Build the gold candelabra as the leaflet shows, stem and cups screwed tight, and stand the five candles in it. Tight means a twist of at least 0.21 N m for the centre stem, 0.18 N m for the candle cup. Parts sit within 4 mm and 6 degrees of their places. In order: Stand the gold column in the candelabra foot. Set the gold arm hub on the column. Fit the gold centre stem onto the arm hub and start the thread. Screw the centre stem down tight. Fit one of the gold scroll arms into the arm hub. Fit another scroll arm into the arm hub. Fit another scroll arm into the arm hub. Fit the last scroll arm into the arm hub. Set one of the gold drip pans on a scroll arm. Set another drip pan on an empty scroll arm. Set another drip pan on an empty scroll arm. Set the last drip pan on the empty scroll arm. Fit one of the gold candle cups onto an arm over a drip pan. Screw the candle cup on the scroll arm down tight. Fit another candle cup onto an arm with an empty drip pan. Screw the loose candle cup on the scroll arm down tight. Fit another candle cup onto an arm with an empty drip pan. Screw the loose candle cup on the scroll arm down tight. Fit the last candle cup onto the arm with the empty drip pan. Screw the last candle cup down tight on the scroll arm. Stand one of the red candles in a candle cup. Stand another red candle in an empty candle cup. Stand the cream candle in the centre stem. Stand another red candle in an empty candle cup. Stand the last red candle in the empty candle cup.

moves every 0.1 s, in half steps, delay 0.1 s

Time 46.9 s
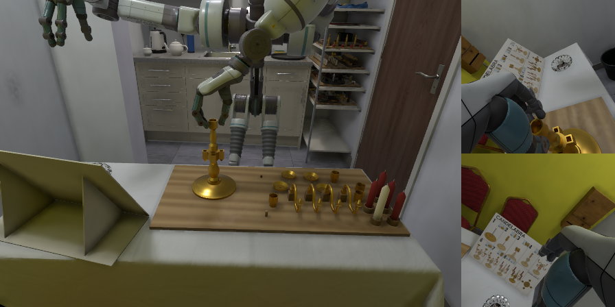C527 R379519475499600500485500401119t521486652i530630654m506630655e354496607 L483576455500600500596500529030t521467653i534416655m509417655e585442485

L492506511502490498500e503510492
L483508518504492501500e576582450
L493506507502488500500e642652424
L514494486498476500500e640654439
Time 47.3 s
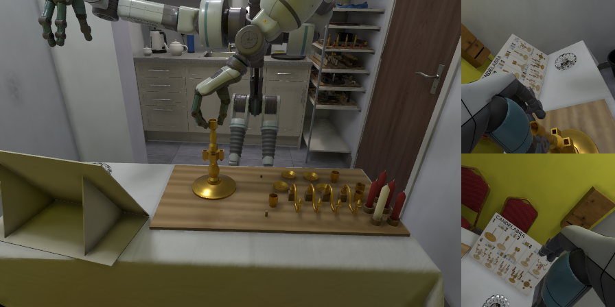C527 R378519475500600500485500401119t521486652i530630654m506630655e354497608 L481577457500600501593499536030t521467653i534416655m509417655e596455478

L519492482498458500500e583600468
L507494495498446502500e527550484
L493498505498442502500
L491500505498430500500e468514485
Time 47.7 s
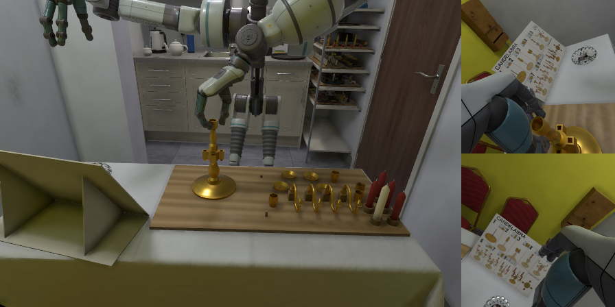C527 R379519475499600500485500401119t521486652i530630654m506630655e354496607 L484576455500600500576500565030t521467653i534416655m509417655e607470473

L496502501500412500500e440504483
L498502500500398500500e405492484
L498502500498392500500
L495500503498390498500e374494488
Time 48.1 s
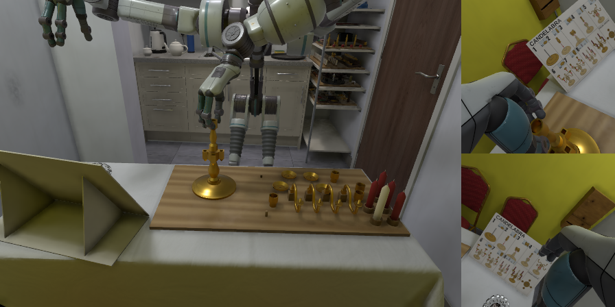C527 R379519475499600500485500401119t521486652i530630654m506630655e354496607 L483576454499600501529500596030t521467653i534416655m509417655e593471470

L495502503499388496500e379516484
L496500501499388496500
L498504502501388496500e392530490
L498504502501404496500
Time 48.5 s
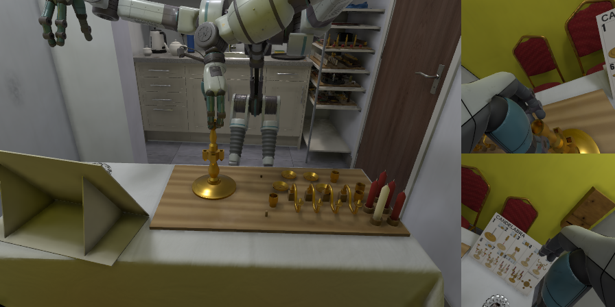C527 R378519475499600500485500401119t521486652i530630654m506630655e354496607 L483576455498600499454500589030t521467653i534416655m509417655e573475467

L497502504501444496500
L499502504501480496500
L500500502
hold
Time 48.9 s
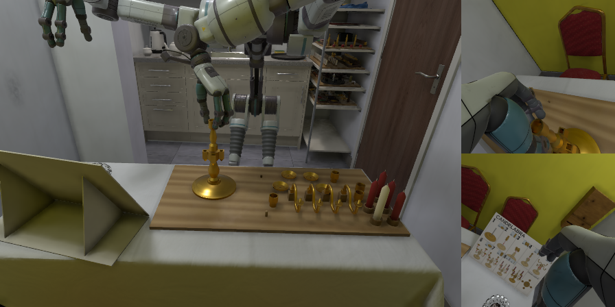C527 R379519475499600500485500401119t521486652i530630654m506630655e354496607 L483576455500600500427500568030t521467653i534416655m509417655e566477466

Lt500498500i500502500m500501500
L500502500500502500500t500495500i500506500m500505500
L500500500500504500500t500494500i500506500
L500500500500510500500t500495500i500507500m500505500
